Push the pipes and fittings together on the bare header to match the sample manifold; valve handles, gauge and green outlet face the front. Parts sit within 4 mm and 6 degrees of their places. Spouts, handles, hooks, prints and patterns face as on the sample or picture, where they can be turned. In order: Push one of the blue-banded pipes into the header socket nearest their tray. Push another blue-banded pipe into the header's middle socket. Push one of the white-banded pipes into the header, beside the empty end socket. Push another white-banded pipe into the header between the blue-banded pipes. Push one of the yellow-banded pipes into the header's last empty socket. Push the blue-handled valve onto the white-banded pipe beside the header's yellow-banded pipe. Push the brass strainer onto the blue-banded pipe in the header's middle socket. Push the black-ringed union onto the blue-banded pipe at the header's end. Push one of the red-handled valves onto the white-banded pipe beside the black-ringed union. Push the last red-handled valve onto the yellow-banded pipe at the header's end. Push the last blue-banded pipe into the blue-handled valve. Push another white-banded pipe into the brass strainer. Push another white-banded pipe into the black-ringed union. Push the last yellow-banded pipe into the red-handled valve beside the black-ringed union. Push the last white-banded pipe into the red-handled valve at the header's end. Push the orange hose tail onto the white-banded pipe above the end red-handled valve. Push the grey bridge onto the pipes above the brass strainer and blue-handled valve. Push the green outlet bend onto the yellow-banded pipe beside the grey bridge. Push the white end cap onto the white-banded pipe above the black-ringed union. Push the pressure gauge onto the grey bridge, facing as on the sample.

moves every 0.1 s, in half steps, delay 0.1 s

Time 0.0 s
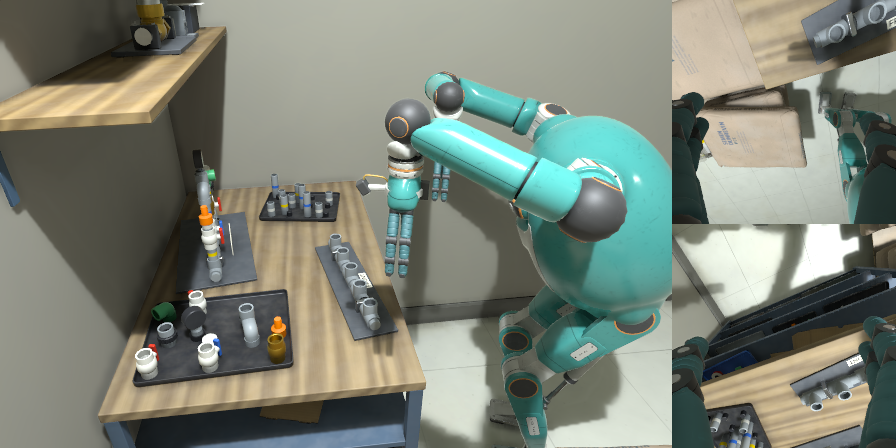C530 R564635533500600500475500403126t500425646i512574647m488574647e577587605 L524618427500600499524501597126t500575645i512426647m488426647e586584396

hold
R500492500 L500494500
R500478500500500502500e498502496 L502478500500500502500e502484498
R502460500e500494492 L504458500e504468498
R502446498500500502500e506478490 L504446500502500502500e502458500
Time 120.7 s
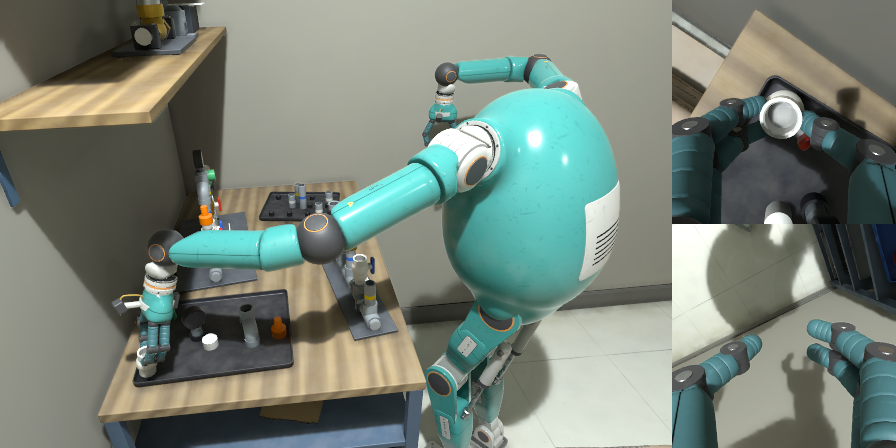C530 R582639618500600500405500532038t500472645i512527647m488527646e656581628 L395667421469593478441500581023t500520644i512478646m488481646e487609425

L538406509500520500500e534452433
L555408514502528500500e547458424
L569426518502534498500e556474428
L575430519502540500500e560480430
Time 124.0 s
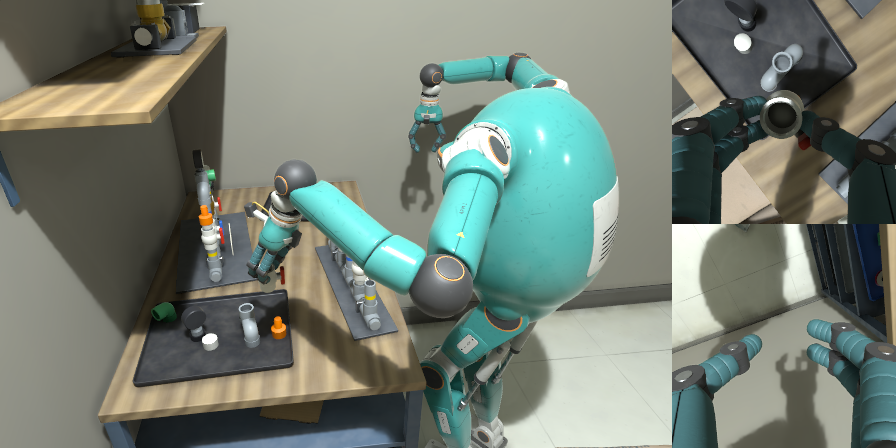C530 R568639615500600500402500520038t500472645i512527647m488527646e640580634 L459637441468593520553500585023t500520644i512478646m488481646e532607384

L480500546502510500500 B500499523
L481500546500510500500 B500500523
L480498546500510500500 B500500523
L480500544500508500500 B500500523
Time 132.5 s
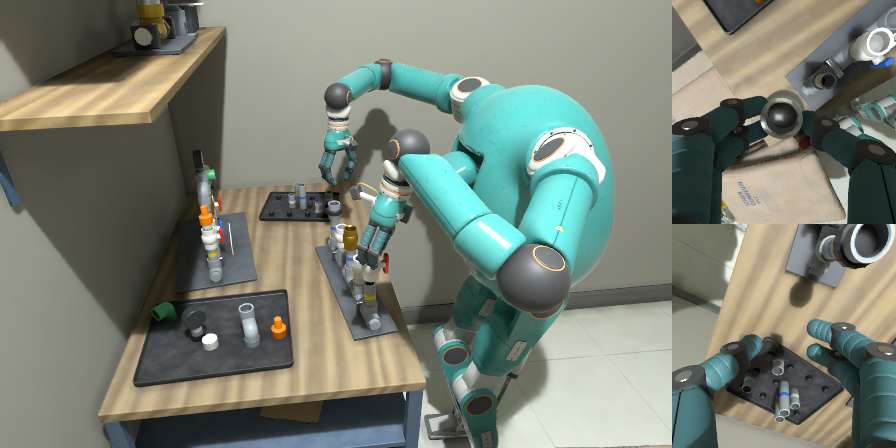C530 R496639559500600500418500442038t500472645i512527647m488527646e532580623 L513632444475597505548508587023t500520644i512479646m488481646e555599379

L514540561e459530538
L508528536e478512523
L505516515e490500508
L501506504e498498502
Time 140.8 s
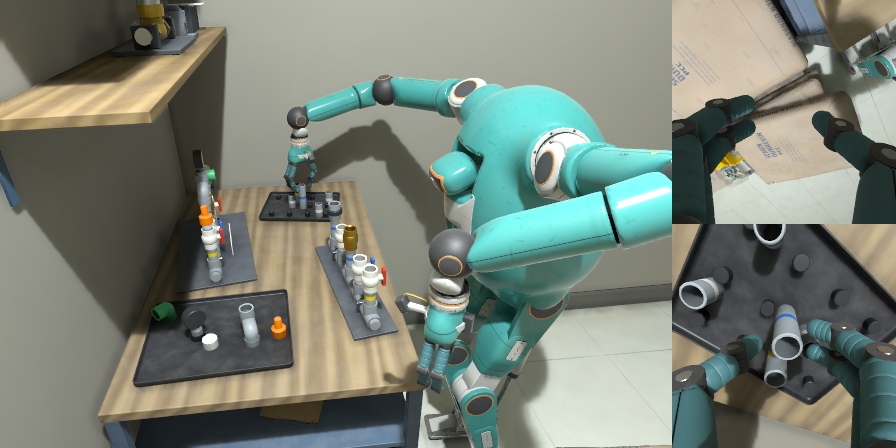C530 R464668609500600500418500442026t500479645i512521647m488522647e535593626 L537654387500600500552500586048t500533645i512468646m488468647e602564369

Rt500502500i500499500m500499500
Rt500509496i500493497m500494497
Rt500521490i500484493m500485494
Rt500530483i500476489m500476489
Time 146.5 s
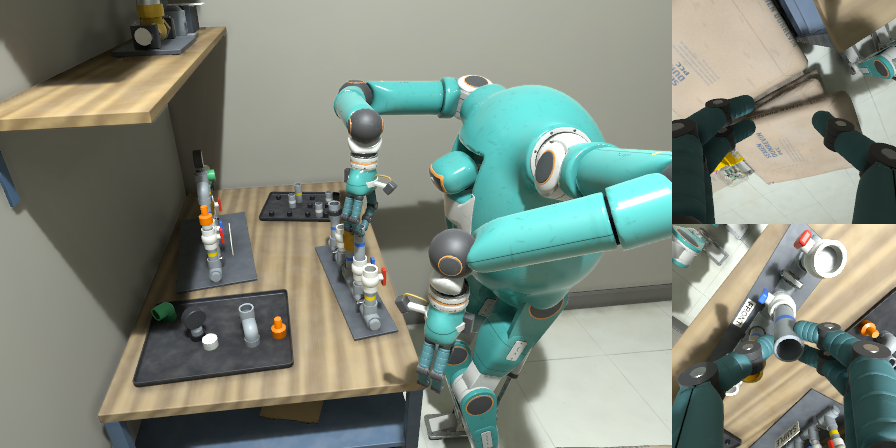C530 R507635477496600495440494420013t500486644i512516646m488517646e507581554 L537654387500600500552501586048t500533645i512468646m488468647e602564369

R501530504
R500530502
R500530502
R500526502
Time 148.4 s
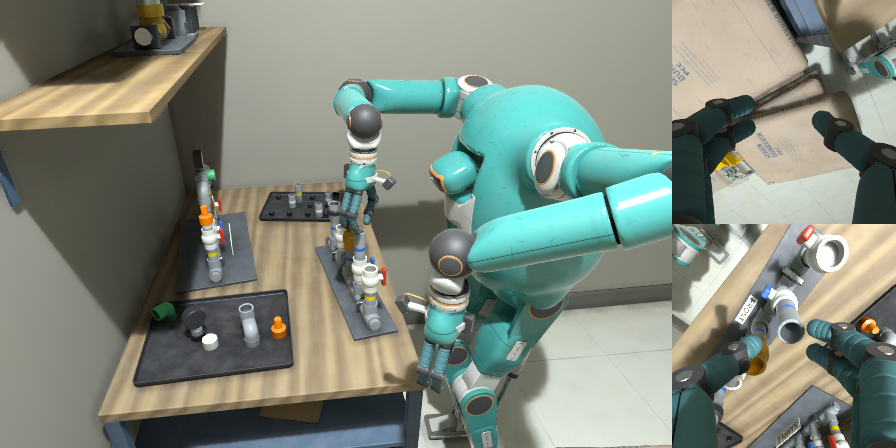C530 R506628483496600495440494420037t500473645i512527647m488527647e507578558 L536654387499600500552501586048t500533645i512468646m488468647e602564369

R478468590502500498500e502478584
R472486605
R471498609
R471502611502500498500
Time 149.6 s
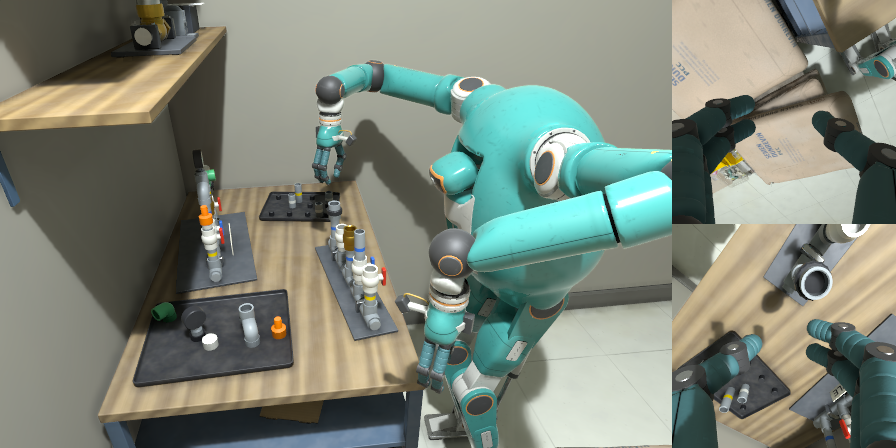C530 R488637553498600498440497420037t500472645i512527647m488527647e527581618 L537654387500600500552500586048t500533645i512468646m488468647e602563369

R471590611
R471594611
R471592609502500500500e537518531
R472584603
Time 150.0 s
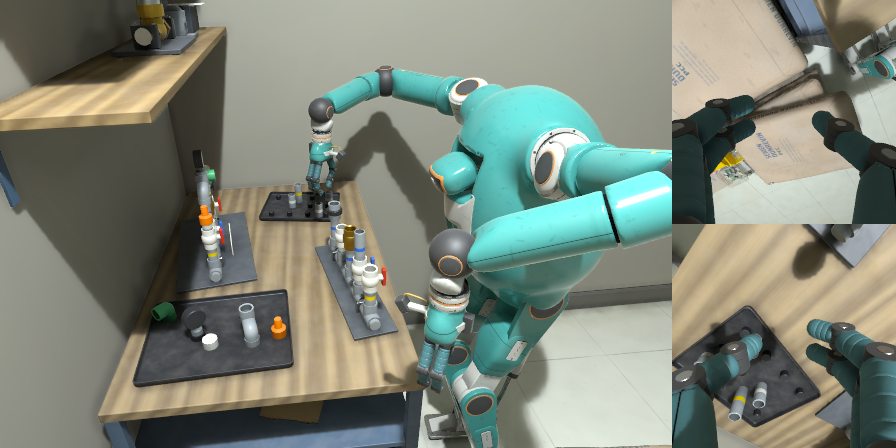C530 R481659580499600499440499420037t500472645i512527647m488527647e537587627 L536654387499600500552501586048t500533645i512468646m488468647e602564369

R476576591502500500500
R484560566
R489534541
R495512519
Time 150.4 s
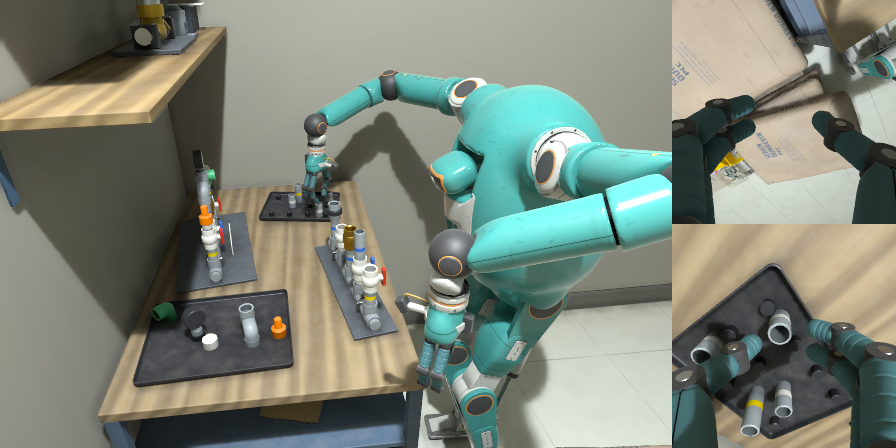C530 R478670593500600500440500420037t500472645i512527647m488527647e540591630 L536654387500600500552500586048t500533645i512468646m488468647e602564369

hold
hold
hold
R500514498
R503526496500500498500
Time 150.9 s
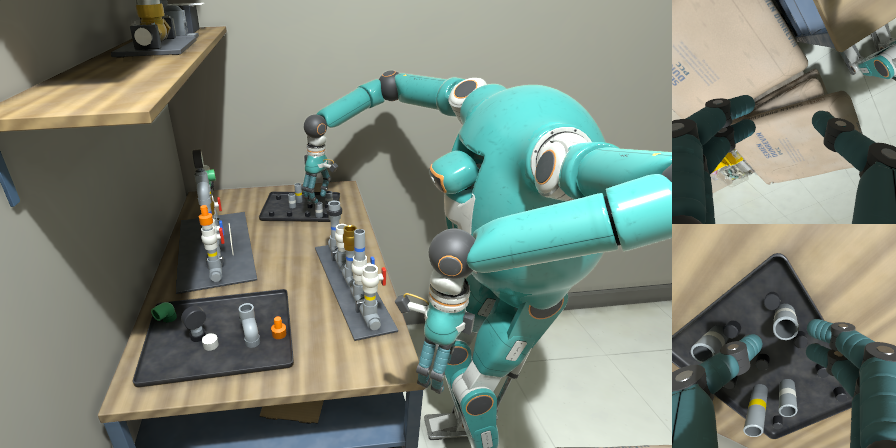C530 R478671593499600500440500420037t500472645i512527647m488527647e540591630 L537654387500600500552500586048t500533645i512468646m488468647e602564369

R504528499
R502524498
R502520498
R500516500
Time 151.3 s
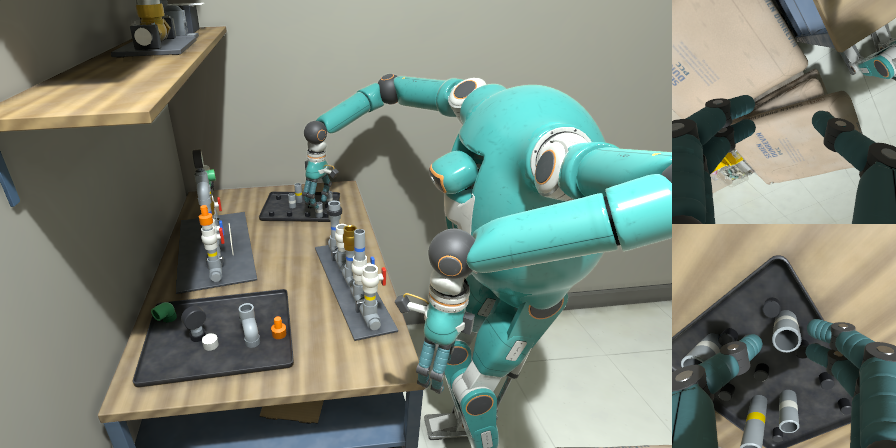C530 R479676593500600500440500420037t500472645i512527647m488527647e539594629 L537654387500600500552500586048t500533645i512468646m488468647e602564369

hold
R500502500
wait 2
Rt500508500i500491500m500491500
Rt500512500i500488500m500487500
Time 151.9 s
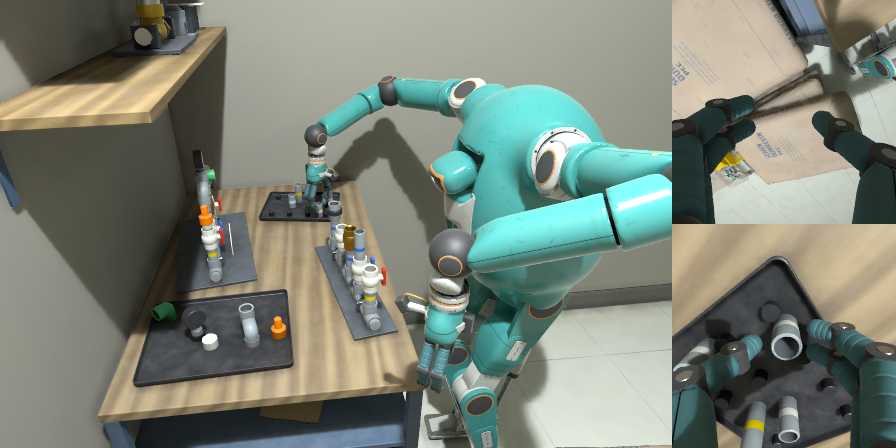C530 R479677593500600500440500420037t500473645i512527647m488526647e539594629 L537654387500600500552500586048t500533645i512468646m488468647e602564369

Rt500512500i500487500m500487500
Rt500504499i500496499m500496499
Rt500513494i500490496m500490495
Rt500525487i500482491m500481491
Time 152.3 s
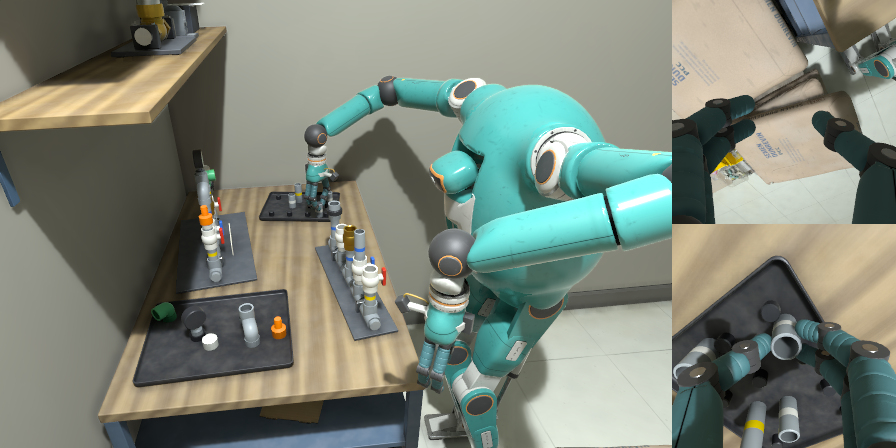C530 R479677593500600500440500420018t500482646i512517647m488517647e539594629 L537654387500600500552500586048t500533645i512468646m488468647e602564369

Rt500530483i500476489m500476489
Ri500477490
Ri500477490m500476489
hold
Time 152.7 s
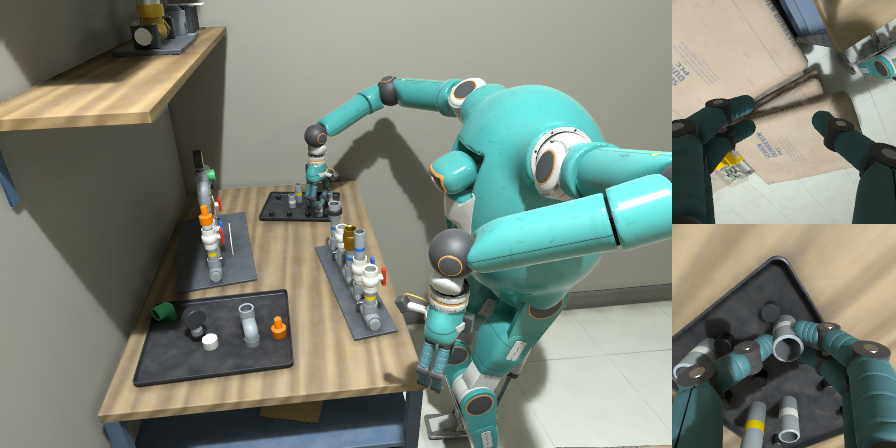C530 R479677593500600500440500420014t500485644i512515646m488516646e539594629 L537654387500600500552500586048t500533645i512468646m488468647e602564369

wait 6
R500494500
R500484500
R500462500
R500438500
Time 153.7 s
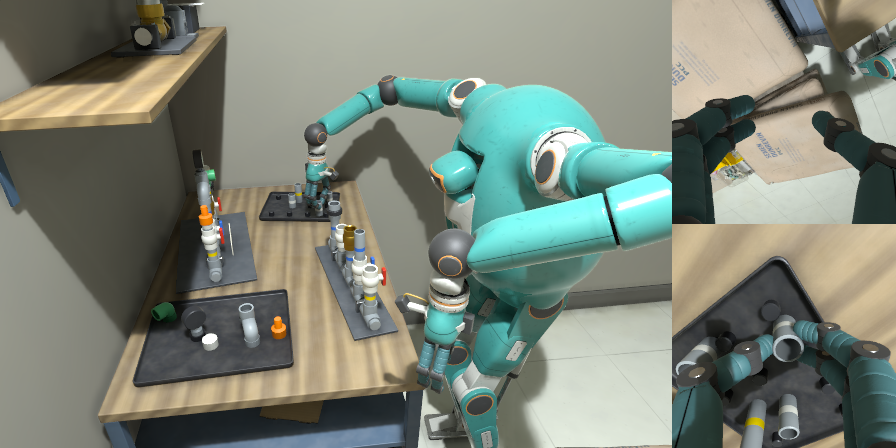C530 R479673593500600500440500420014t500485644i512515646m488516646e540593629 L536654387500600500552500586048t500533645i512468646m488468647e602564369

R501420492
R506408479
R510404455e493458495
R516400430t500523489i500481492m500479491
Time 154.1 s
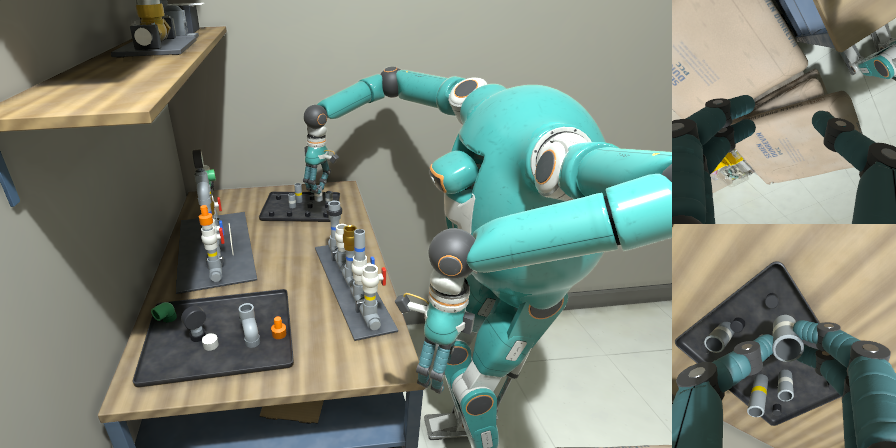C530 R479657590500600500440500420014t500485644i512515646m488516646e540584630 L537654387500600500552501586048t500533645i512468646m488468647e602564369

R522402408t500519492i500484494m500482493
R522404396
R525418393t500522489i500482492m500480491
R527438393t500524488i500481492m500479491
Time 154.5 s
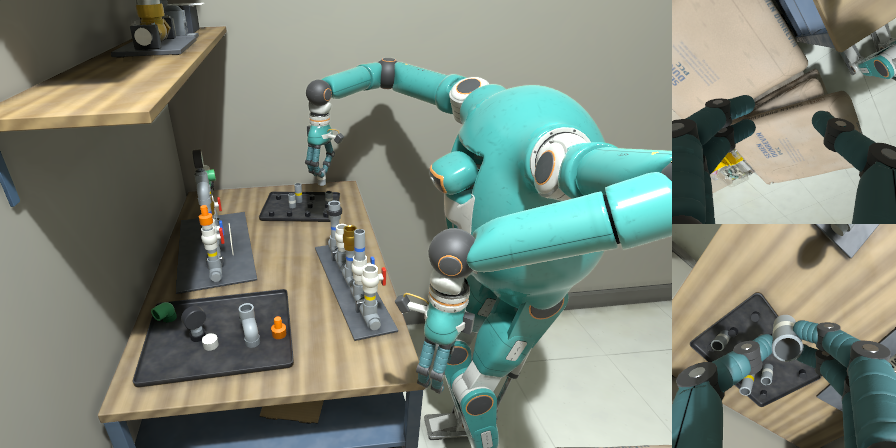C530 R485633566500600500440500420014t500484644i512515646m488515646e532579623 L537654387500600500552501586048t500533645i512468646m488468647e602564369

R524460395e449488444
R524482395e448492438
R524496395
R525500393
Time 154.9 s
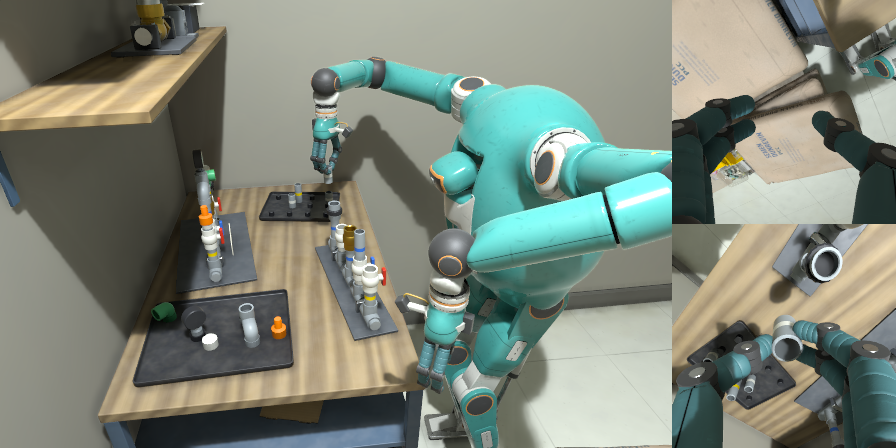C530 R489628546500600500440500420014t500484644i512515646m488515646e521577610 L537654387500600500552500586048t500533645i512468646m488468647e601564369

R525500393
R524500395
R524500395
R525500393
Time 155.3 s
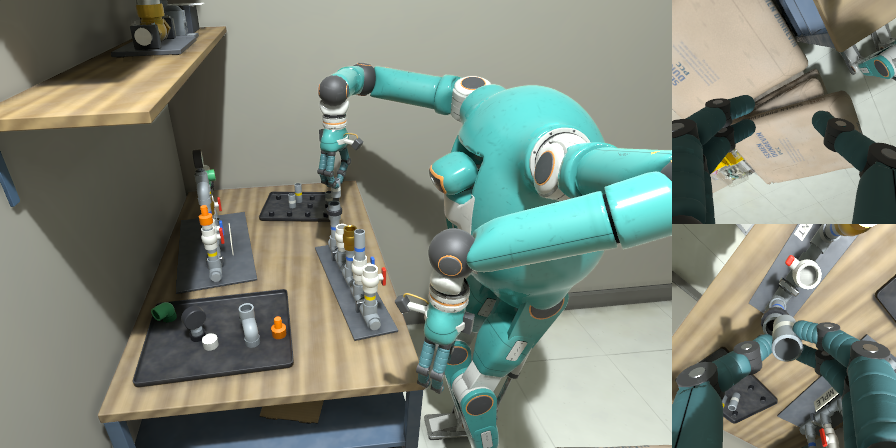C530 R495628519500600500440500420014t500484644i512515646m488515646e511578591 L537654387500600500552501586048t500533645i512468646m488468647e602564369

R524502397e476494406
R522504406
R519508426
R512518451
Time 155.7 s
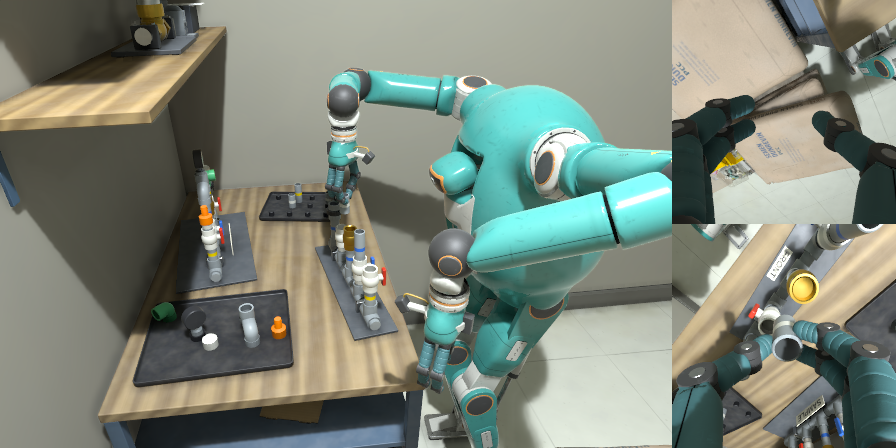C530 R500629499500600501440501420014t500484644i512515646m488515646e507578572 L537654387500600500552500586048t500533645i512468646m488468647e602564369

R506516475
hold
hold
hold
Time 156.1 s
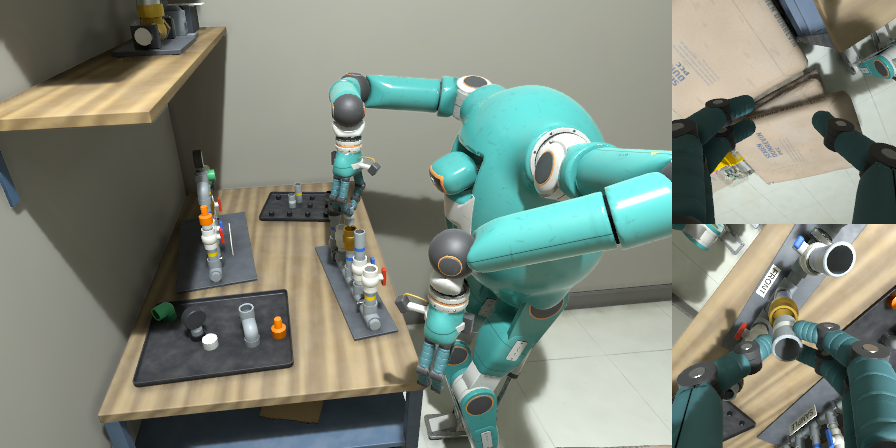C530 R501631495500600500440500420014t500484644i512515646m488515646e507579569 L536654387500600500552500586048t500533645i512468646m488468647e602564369

R500500500
R500506500
R504516501495502503500
R506518501495502505500
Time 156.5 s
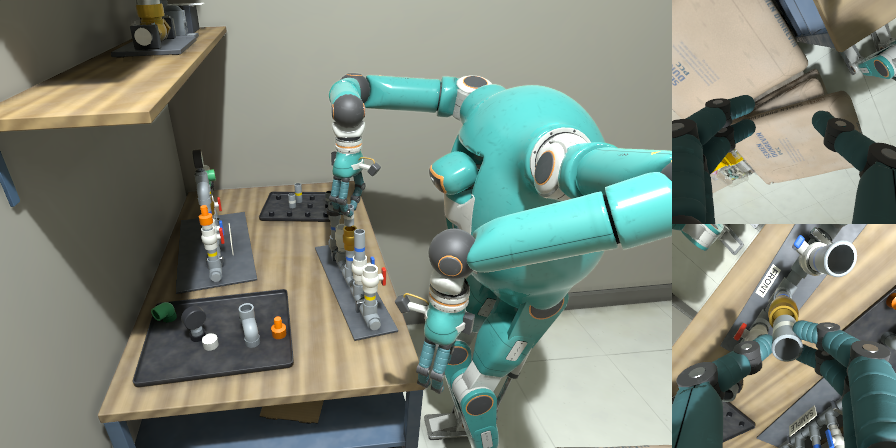C530 R501633495498600498439498420014t500484644i512515646m488515646e507580570 L537654387500600500552500586048t500533645i512468646m488468647e602564369

R504516503497500504500
R502514502
R502516502
R502518502
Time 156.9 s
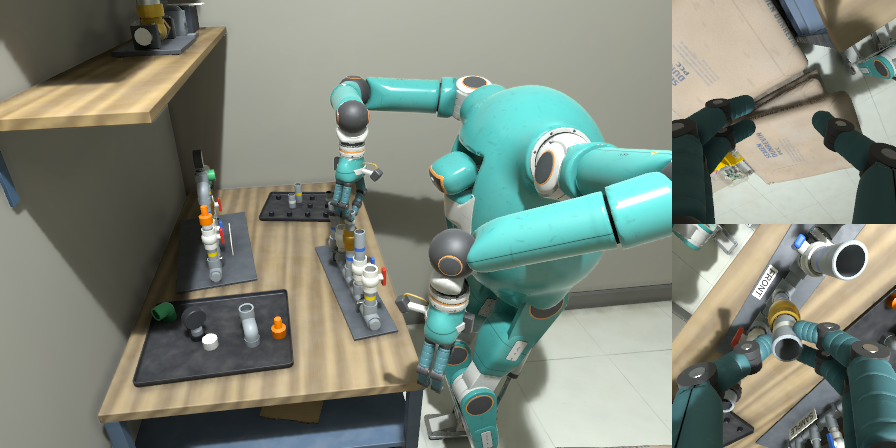C530 R502635496497600497440496420014t500484644i512515646m488516646e507582571 L537654387500600500552500586048t500533645i512468646m488468647e602564369

R502526502t500527486i500479490m500477489
R502530502t500528485i500478490m500476489
R502530502
R502526502
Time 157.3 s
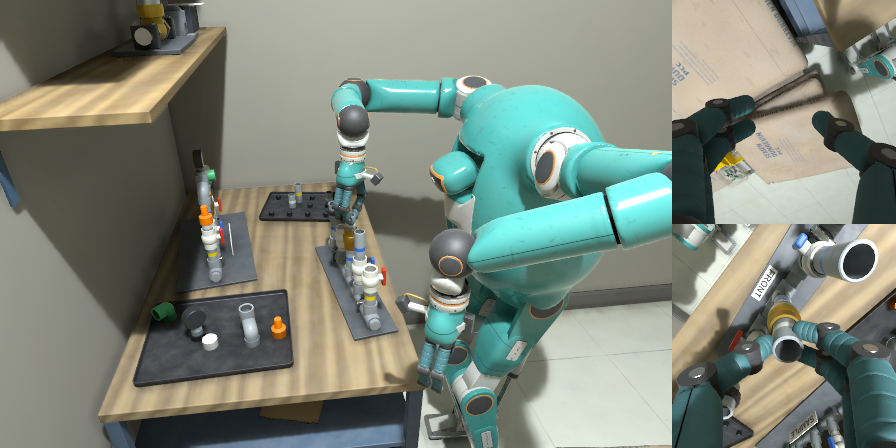C530 R502639496497600497440496420013t500485644i512515645m488515646e507584572 L537654387500600500552500586048t500533645i512468646m488468647e602564369

R502520502
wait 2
R500512502t500515494i500488496m500488496
R500508502t500499500i500499500m500499500
R500504502t500499500i500501500m500501500
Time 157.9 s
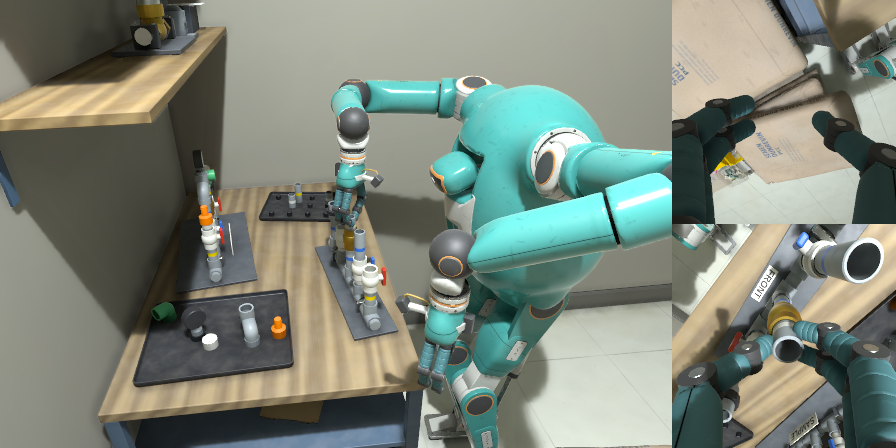C530 R502639496497600497440496420016t500483644i512516646m488517646e507584572 L537654387500600500552500586048t500533645i512468646m488468647e602564369

R500502500t500498500i500502500m500502500
Rt500497500i500503500m500503500
R500500500t500492500i500508500m500509500
R500490500t500490501i500510501m500510500
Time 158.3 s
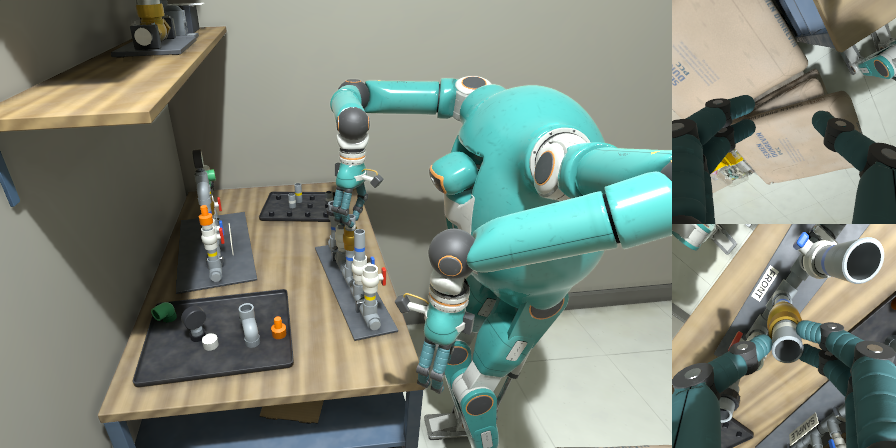C530 R502639496497600498440497420024t500479644i512520646m488521646e507584572 L536654387500600500552500586048t500533645i512468646m488468647e602564369

R499474504t500493501m500507500
R493456515500502500500i500504501
R487444530500504500500i500501500
R476450555500508498500
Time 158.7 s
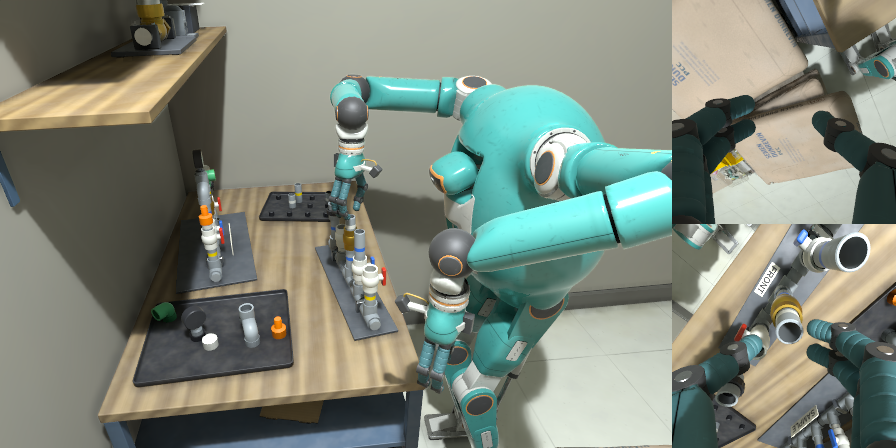C530 R500630499497600498438496421038t500473645i512527647m488527646e507579575 L536654387499600500552501586048t500533645i512468646m488468647e602564369

R468466578500510498500e517478568
R464484593502512498500e522486581
R461496599502512500500
R458502602500512498500
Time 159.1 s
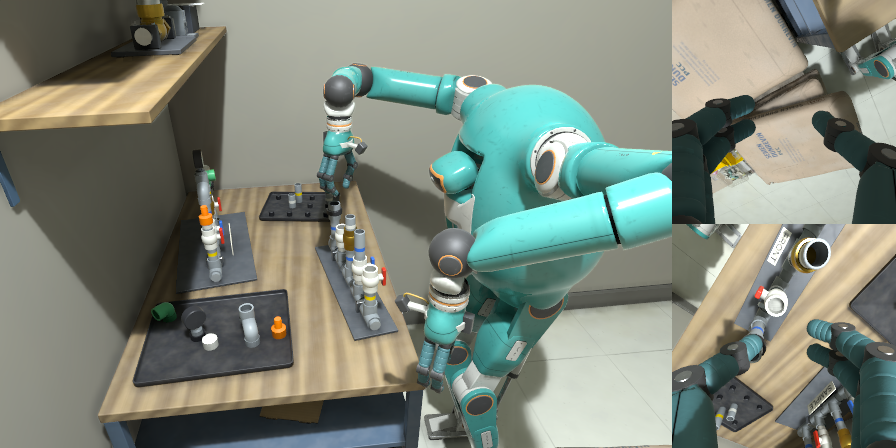C530 R493625519498600498432497427038t500473645i512527646m488527646e512576591 L537654387500600500552500586048t500533645i512468646m488468647e602564369

R458500600500514498500
R458500600502514500500
R458502600502514500500
R458504602502514498500
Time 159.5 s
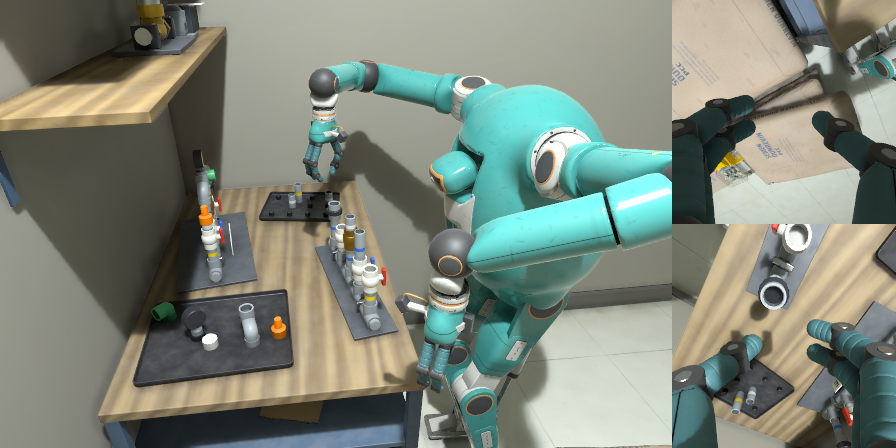C530 R484625541498600499425498434038t500473645i512527646m488527646e519577607 L537654387500600500552500586048t500533645i512468646m488468647e602564369

R458508602500512498500e536496551
R458520600500512500500
R460538601502514500500
R460562601502514500500
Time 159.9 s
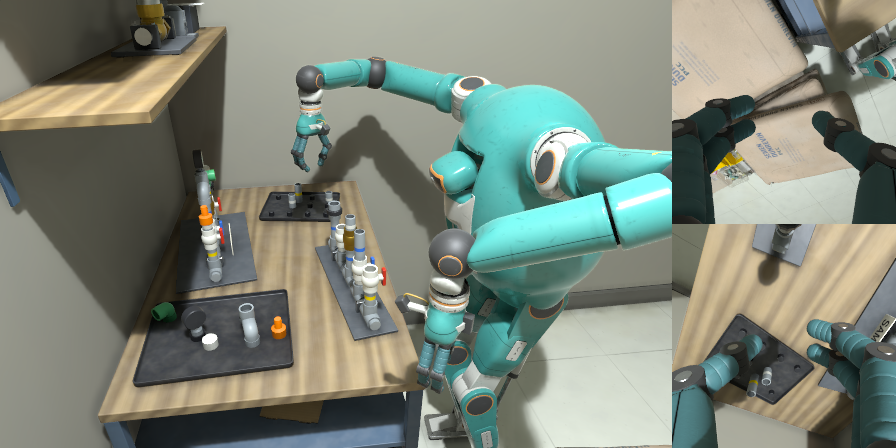C530 R474632566499600499418499443038t500473645i512527646m488527646e527578617 L537654387500600500552500586048t500533645i512468646m488468647e602564369

R458578602500514500500
R458586600500514498500
R458586600502512500500
R459588598502512500500e505530507
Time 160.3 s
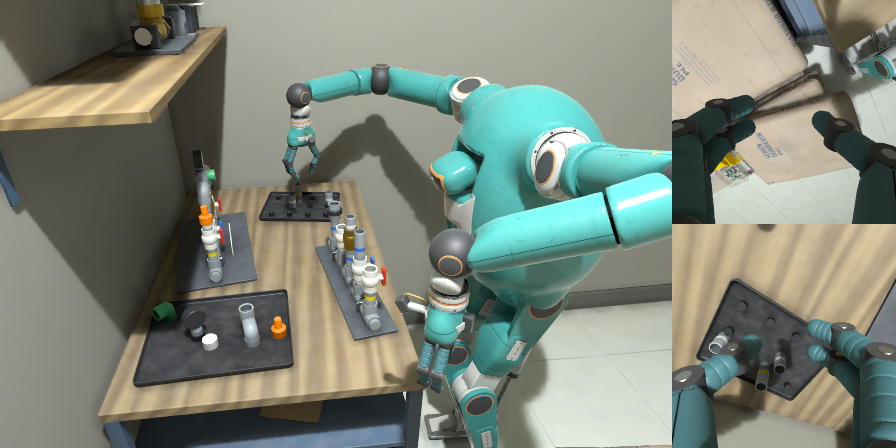C530 R466648586500600499413500451038t500473645i512527646m488527646e531586622 L536654387500600500552500586048t500533645i512468646m488468647e602564369

R459588598502514500500e498532498
R462580591500512500500
R468570582500510500500
R478552559502508500500
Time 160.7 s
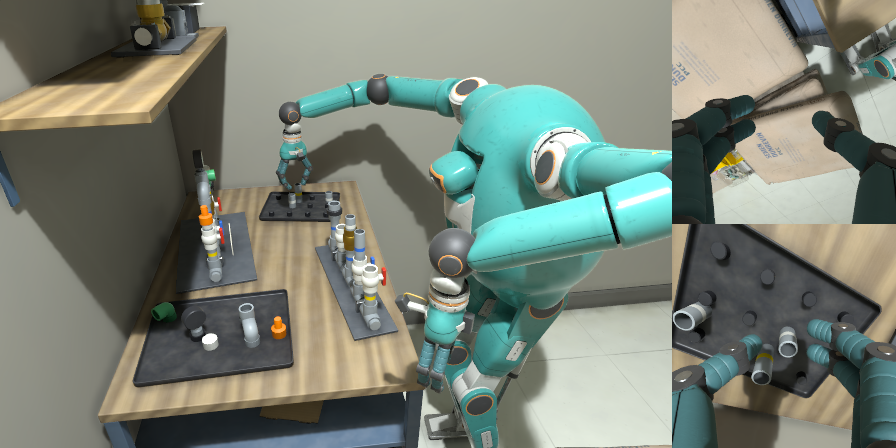C530 R458667609501600500408501460038t500473645i512527646m488527646e529594620 L536654387500600500552500586048t500533645i512468646m488468647e602564369

R484530534
R492514513502502502500
hold
hold
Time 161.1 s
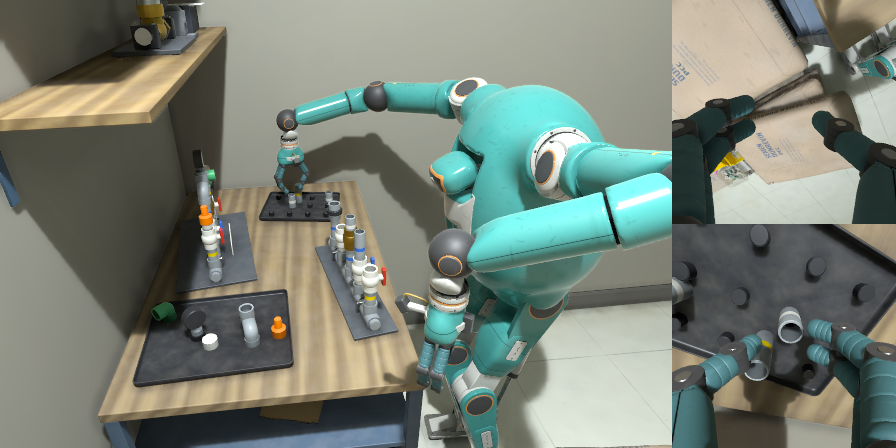C530 R456670612500600501408500461038t500473645i512527646m488527646e528596619 L537654387500600500552500586048t500533645i512468646m488468647e602564369

hold
R498506500
R494514499498500500500
R494526499
R496530499
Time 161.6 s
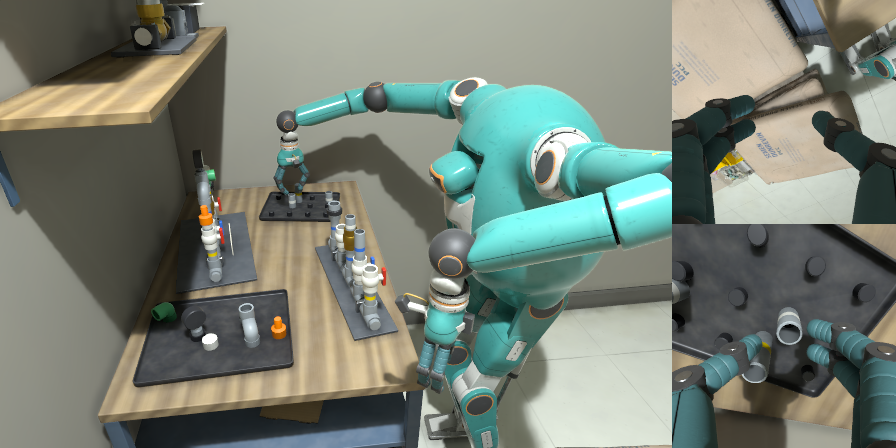C530 R455672611500600500408500461038t500473645i512527646m488527646e527598617 L537654387500600500552500586048t500533645i512468646m488468647e602564369

R500526500
R500518498
R500510500
hold
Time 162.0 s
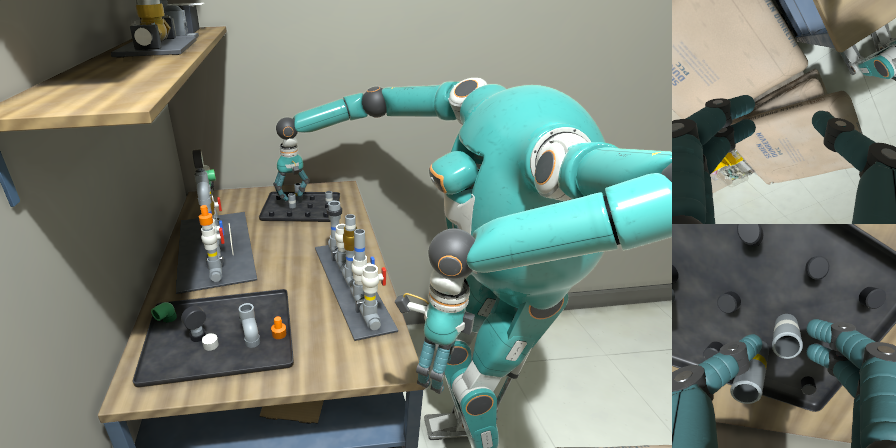C530 R455677611500600500408500461038t500473645i512527646m488527646e527600616 L537654387500600500552500586048t500533645i512468646m488468647e602564369

hold
hold
Rt500508500i500492500m500492500
Rt500511500i500488500m500489500
Rt500511500i500488500m500489500
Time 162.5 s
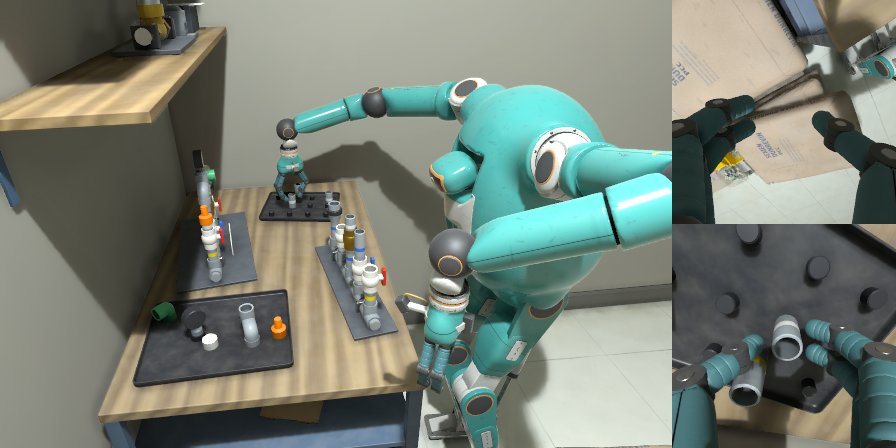C530 R455677611500600500408500461022t500481645i512519647m488520646e527600616 L537654387500600500552500586048t500533645i512468646m488468647e602564369

Rt500504500i500496500m500496500
Rt500508497i500494498m500494498
Rt500520490i500485493m500486494
Rt500530483i500476489m500477490
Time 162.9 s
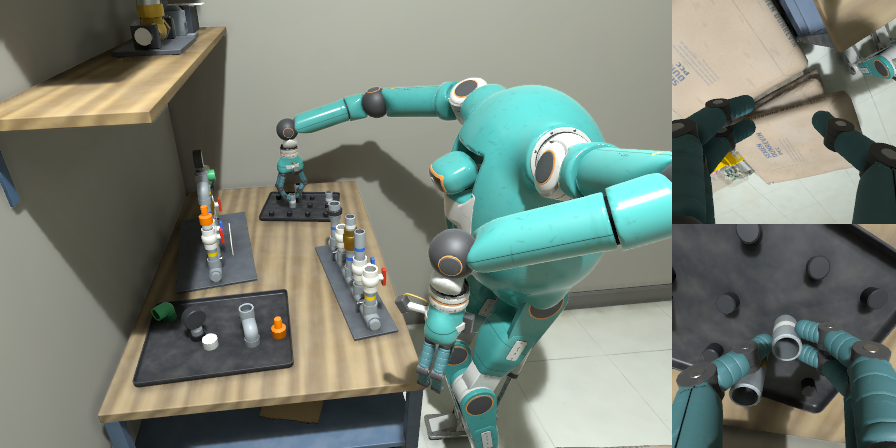C530 R455677611500600500408500461016t500484645i512516646m488517646e527600616 L537654387500600500552500586048t500533645i512468646m488468647e602564369

Ri500477489
Rm500477490
Rt500527485i500477489
hold
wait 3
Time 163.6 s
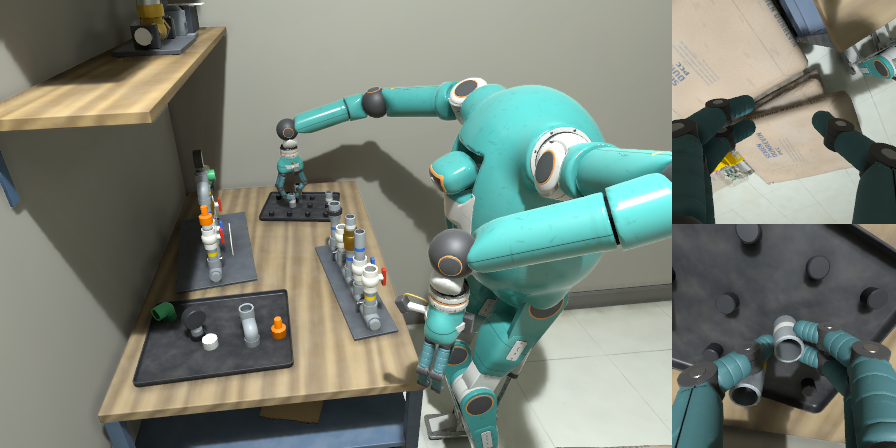C530 R455677611500600500408500461014t500486644i512516646m488517646e527600616 L537654387500600500552500586048t500533645i512468646m488468647e602564369

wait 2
R500494500
R500482500
R500462500
R500440500
R503422492
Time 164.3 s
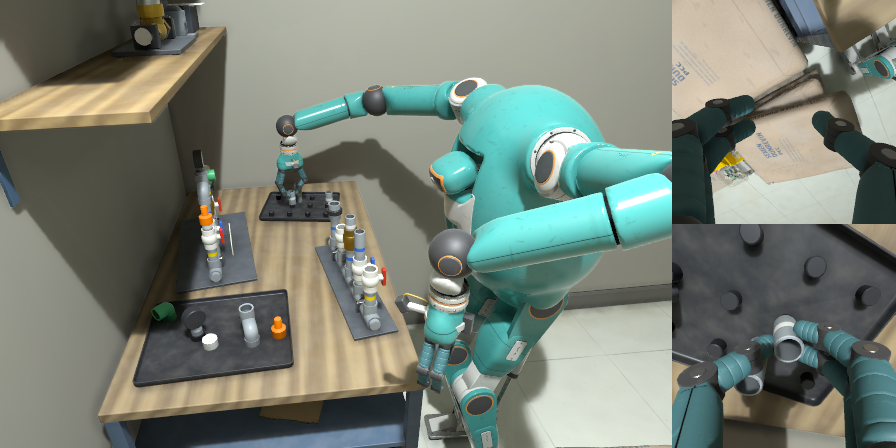C530 R455671611500600500408500461014t500486644i512516646m488517646e528597618 L536654387500600500552500586048t500533645i512468646m488468647e602564369

R509410481e509448516
R519402461
R531402436
R539404417
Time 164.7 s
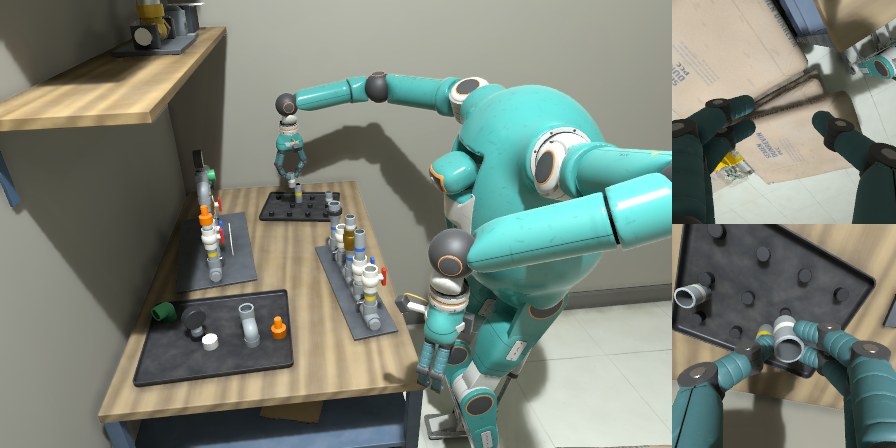C530 R459649603500600500408500461014t500486644i512516646m488517646e531585622 L536654387500600500552500586048t500533645i512468646m488468647e602564369

R544408408
R545420402
R545438402t500526486m500476489
R546462400e488480486
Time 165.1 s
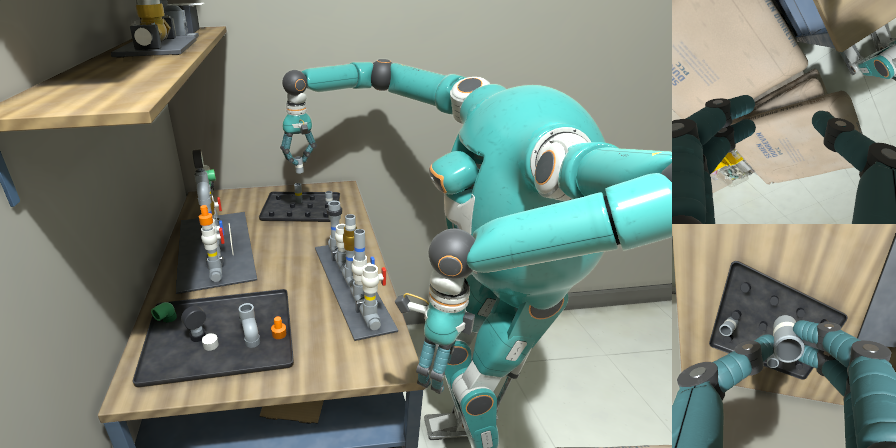C530 R469631582500600500408500461014t500485644i512516646m488517646e531579622 L537654387500600500552500586048t500533645i512468646m488468647e602564369

R547484403e483486481
R547494403
R545498402
R545500402
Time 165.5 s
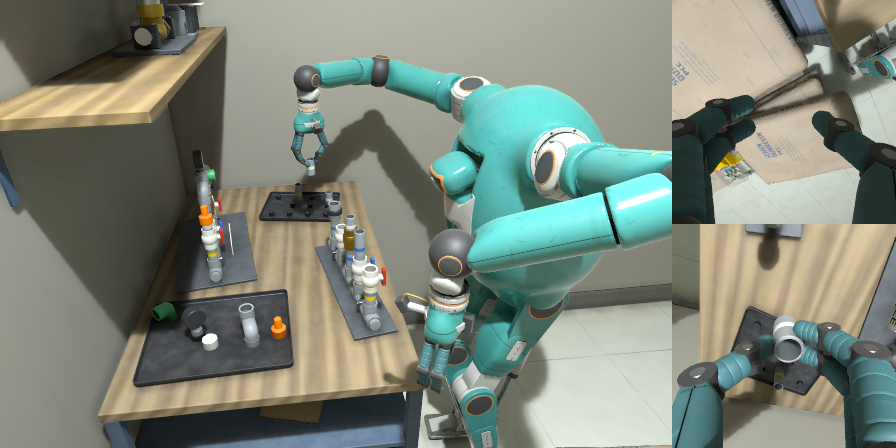C530 R478629563500600500408500461014t500485644i512516646m488517646e527577617 L537654387500600500552500586048t500533645i512468646m488468647e602564369

R545500402
R544502408
R541504416
R532510432e476500461
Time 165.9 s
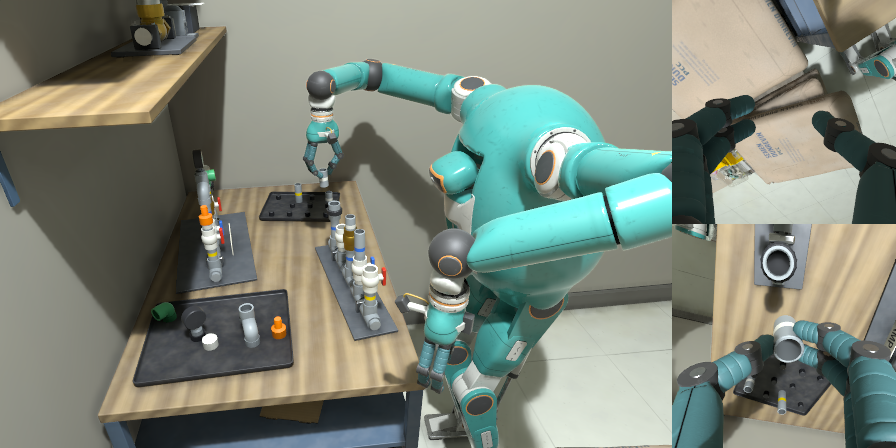C530 R488629542500600500408500461014t500485644i512516646m488517646e519578607 L537654387500600500552500586048t500533645i512468646m488468647e602564369

R522516455
R512514476
hold
R500500498498498500500
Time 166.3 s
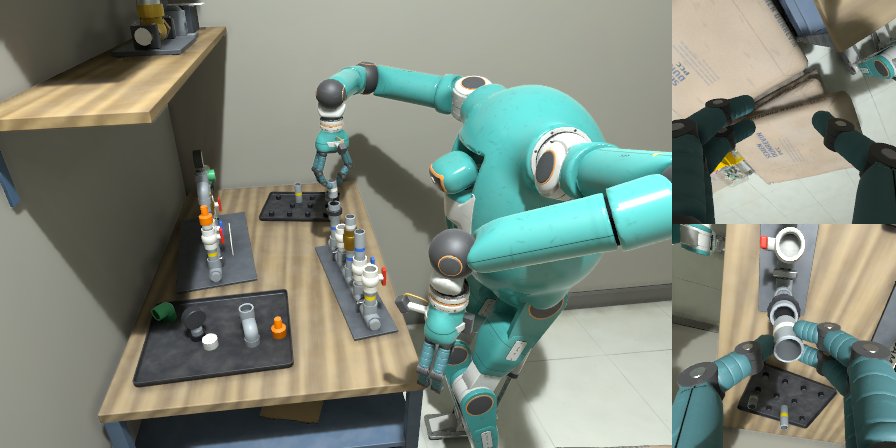C530 R492632533500600500408500461014t500485644i512516646m488517646e517579603 L537654387500600500552500586048t500533645i512468646m488468647e602564369

R498500500
hold
hold
R504512501499502506500
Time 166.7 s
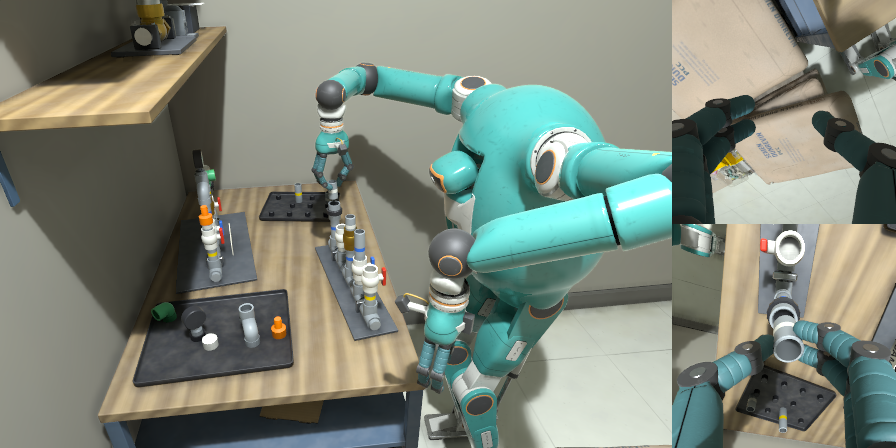C530 R492632533500600499408500460014t500485644i512516646m488517646e517579603 L537654387500600500552500586048t500533645i512468646m488468647e602564369

R508524501498502512500
R508522503
R502516502
R500514500
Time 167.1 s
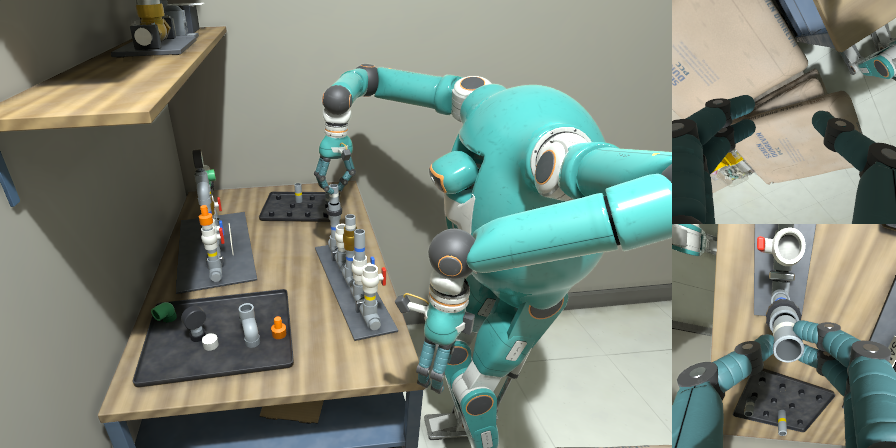C530 R493636533495600498408495461014t500485644i512516646m488517646e518581605 L537654387500600500552500586048t500533645i512468646m488468647e602564369

R500516498
R502520500
R504526503
R504528503
